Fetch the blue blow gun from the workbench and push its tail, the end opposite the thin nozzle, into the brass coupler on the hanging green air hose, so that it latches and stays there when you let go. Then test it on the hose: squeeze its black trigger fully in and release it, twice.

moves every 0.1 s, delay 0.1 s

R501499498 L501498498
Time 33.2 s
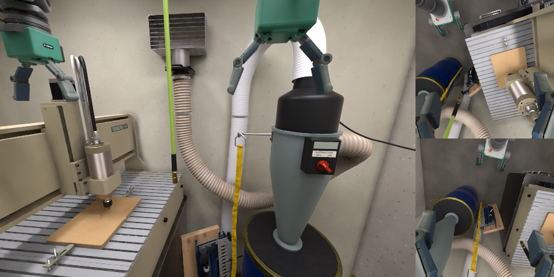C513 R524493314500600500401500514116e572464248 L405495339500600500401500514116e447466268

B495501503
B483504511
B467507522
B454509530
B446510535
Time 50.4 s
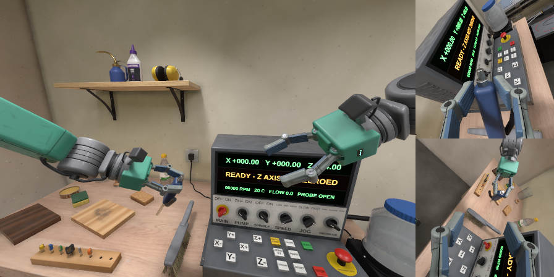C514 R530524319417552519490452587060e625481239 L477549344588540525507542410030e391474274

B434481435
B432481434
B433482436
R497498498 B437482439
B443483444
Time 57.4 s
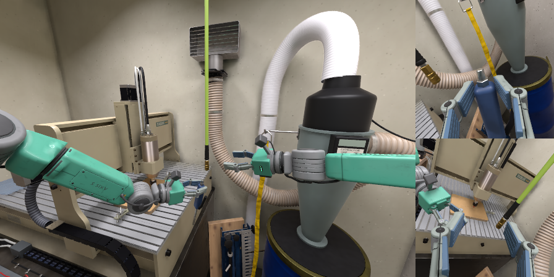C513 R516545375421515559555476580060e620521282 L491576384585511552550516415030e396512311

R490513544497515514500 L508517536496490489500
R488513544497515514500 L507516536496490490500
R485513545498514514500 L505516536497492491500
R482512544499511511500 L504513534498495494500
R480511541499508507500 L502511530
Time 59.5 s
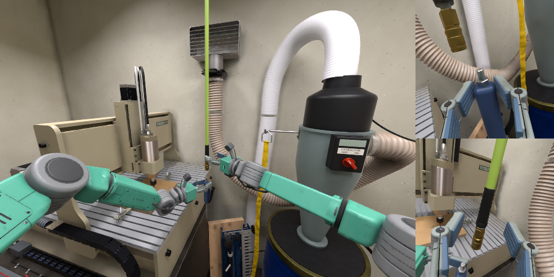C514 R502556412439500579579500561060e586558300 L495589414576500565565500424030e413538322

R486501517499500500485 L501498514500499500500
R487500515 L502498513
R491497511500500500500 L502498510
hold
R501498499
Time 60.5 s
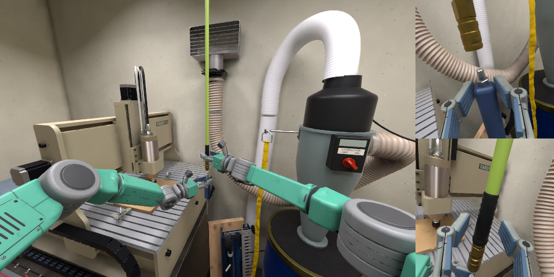C514 R496556421439500579579500561041e569552302 L495589421576500565565500424030e419542323

R501499496500500500468
hold
hold
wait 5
R502499495
R502499494
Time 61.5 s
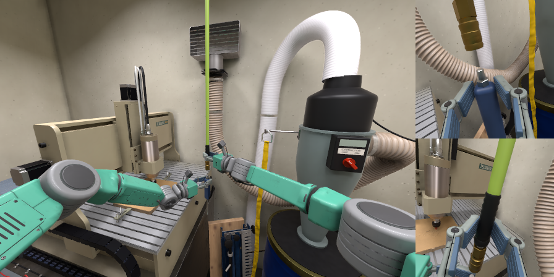C514 R495556421439501579579500561017e570552302 L495590421576500565565500424030e419542323

hold
hold
hold
L501493497
L502489496
L503485496
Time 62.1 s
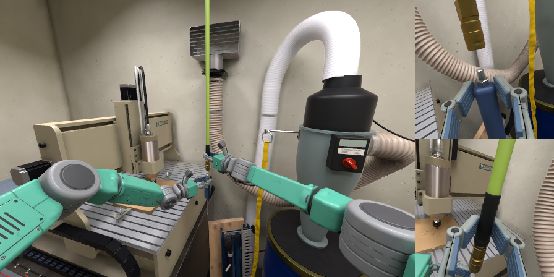C514 R496556420439501579579500561017e571552302 L495589421576500565565500424030e418542323

L502485497
L501487498
L501491497e506498501
L501491497
L502490498
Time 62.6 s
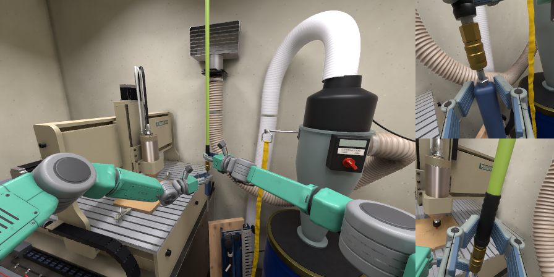C514 R496556420439501579579500561017e571552302 L496584420576500565565500424030e418536322

L501493498
hold
hold
hold
L501494498
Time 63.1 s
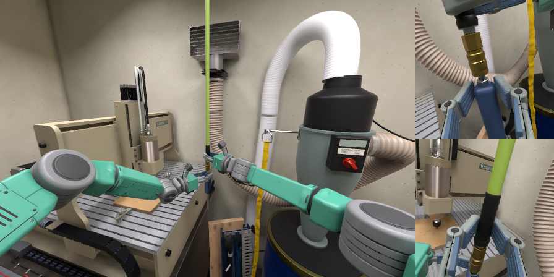C514 R496556420439501579579500561017e570552302 L496582420576500565565500424030e418536322

R501500497 L501490498
R501503497 L501488498
R501506496 L501489497
R501509496 L502488497
R501512497 L502486498
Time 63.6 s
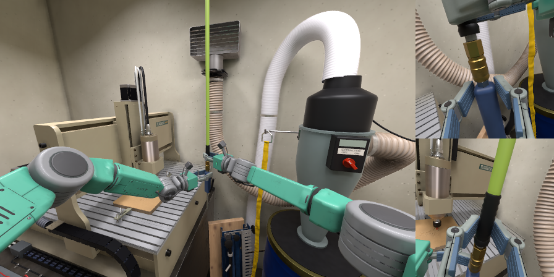C514 R496557420439500579579501561017e570552302 L495580420576501565565500424030e417534322

L502486499
hold
hold
hold
R501507497 L503491499
R501502497 L503496499
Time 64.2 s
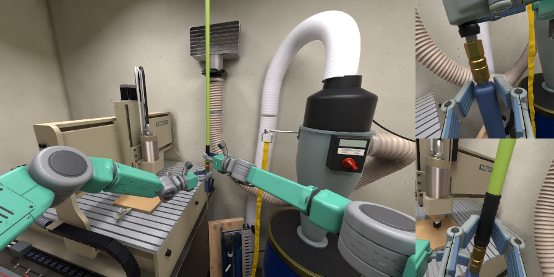C514 R496556420438500579579500562017e570553302 L495580420576501565565500424030e417534322

R501501497 L502502499
R500500496 L501506498
R500499495 L501506497
R501498495499500501500
L501506497
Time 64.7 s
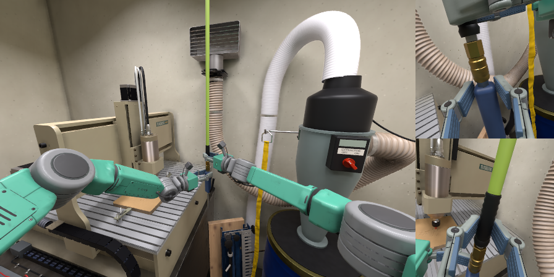C514 R496557421439500579579499561017e570553302 L496580420576499565565500424030e417535322

hold
hold
L500503497500500501510
L500499498500500501508
L501496498
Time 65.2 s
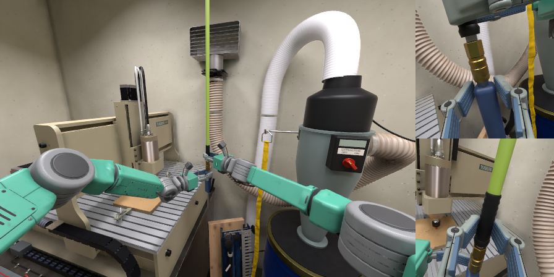C514 R496556421439500579579500561017e570553302 L496580420576500565565500424031e417535322

R500499496499500500533 L501493497500500500540
L501494497500500500540
L500497497500500500540
R502499497 L500499498500500501540
L500500498500500501534
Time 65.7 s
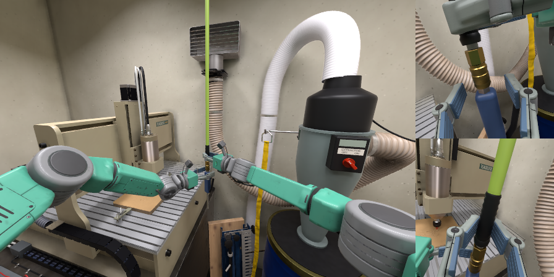C514 R495556420439501579579500561021e570552302 L496578420576500565565500424071e417534322

hold
L501499497
hold
R502499495 L502498498
R508499488 L505500498
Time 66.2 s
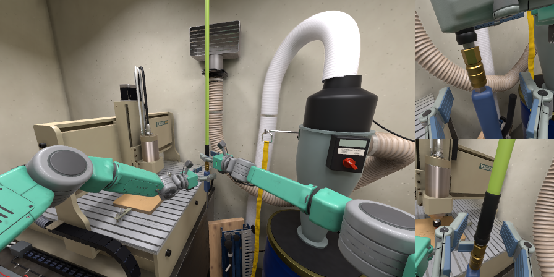C514 R496556420439501579579500561050e570552302 L496578420576500565565500424092e417533322

R515499479 L509503497
R524500469 L510507497
R528499463 L510510498
R527498464 L505510499
R521498469 L502508498
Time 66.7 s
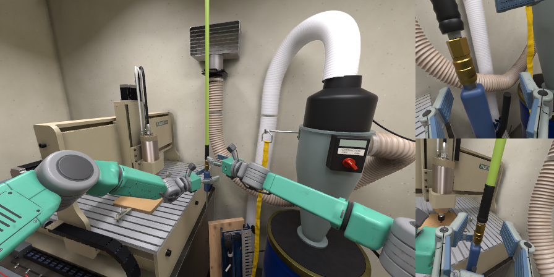C514 R505557408439501579579500561050e589559299 L499582420576500565565500424092e419536322

R511499481 L499504498
R503499492
hold
hold
L500498498
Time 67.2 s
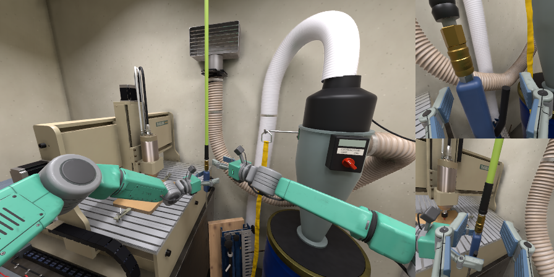C514 R509556402439501579579500561050e599563296 L499584421576500565565500424092e420539323

hold
R499498499
R499498500
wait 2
R500499498
hold
L500498498500500500460
L500498498500500500460
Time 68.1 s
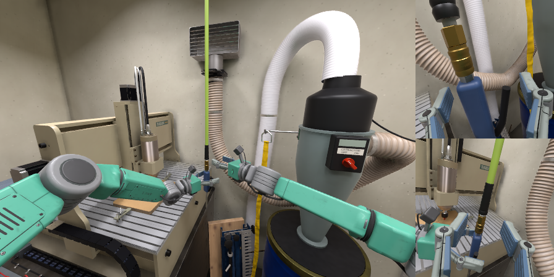C514 R509556403439501579579500561050e599562296 L499584421576500565565500424092e420539323

L501498498500500500460
L501498498500500500460
L501498497500500500460
L500499497500499500490
L500501498500499500490
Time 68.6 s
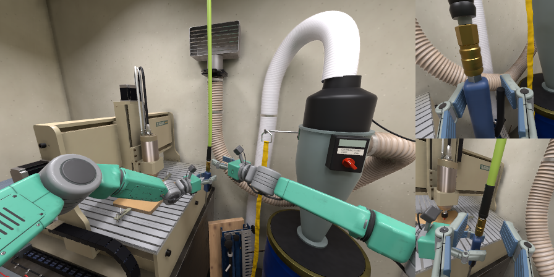C514 R509556403439501579579500561050e599562296 L499584421576500565565500424041e420538323

L500501498501500500490
L501501498501500500534
L500501498500500501500
hold
hold
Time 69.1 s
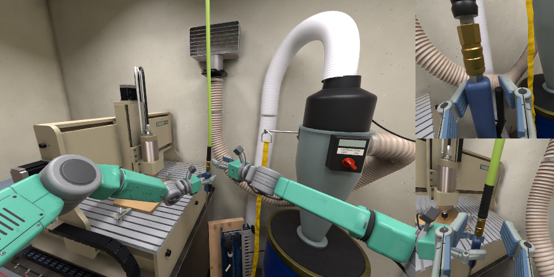C514 R509557403439501579579500561050e599562296 L499584421576500565565500424053e420539323

hold
hold
L501497497500500500460
L501497497500500500460
L500497498500500500460
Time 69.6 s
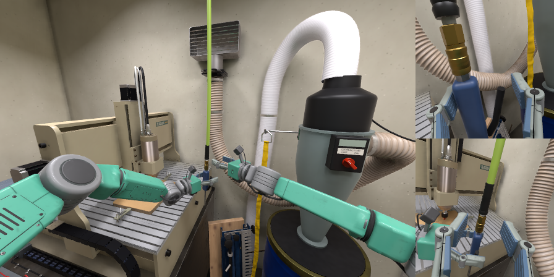C514 R509556403439501579579500561050e599562296 L499584421576500565565500424074e420539323

hold
L500498498501500500460
L501498497501500500490
L501500498500500500490
L500501498500500500490
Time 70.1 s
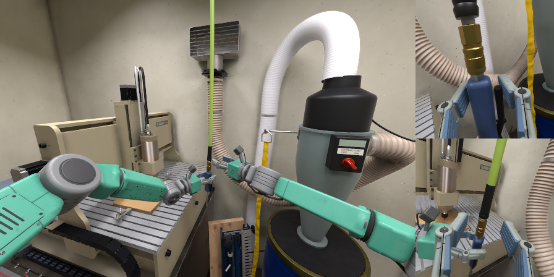C513 R509556403439500579579500561050e599562296 L499584421576500565565500424041e420539323

L500501498500500500490
L500499498500500500490
L501500498500500501490
L501500498500500501490
L501500498500500500490
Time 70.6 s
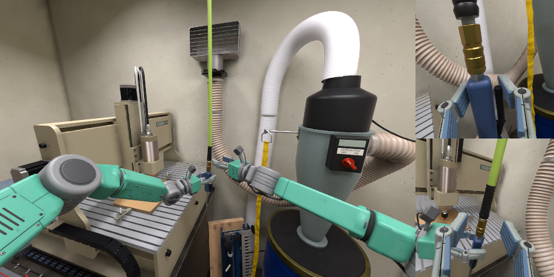C513 R509556403439501579579500561050e599562296 L499584421576500565565500424042e420539323

L500500498500500500490
L500500498500500501490
hold
hold
L501500497
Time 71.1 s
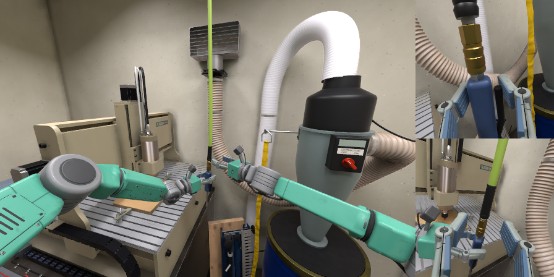C514 R509556403439501579579500561050e599562296 L499584421576500565565500424040e420539323

hold
hold
hold
hold
hold
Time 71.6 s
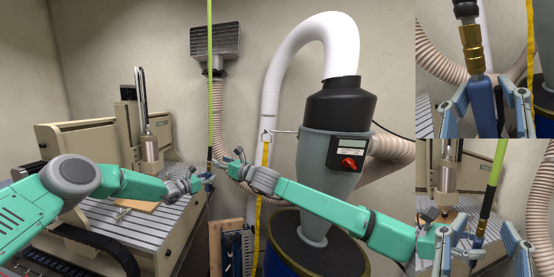C514 R509556403439501579579500561050e599562296 L499584421576500565565500424040e420539323

hold
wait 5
L500500498501500500540
L500500498501500500540
L500500498500500500540
L501500498500500501540
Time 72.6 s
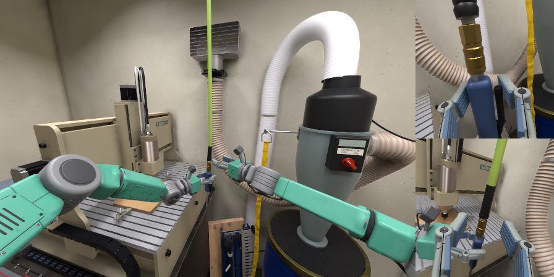C514 R509556403439501579579500561050e599562296 L499584421576499565565500424045e420539323

L501499498500500501530
hold
hold
hold
hold
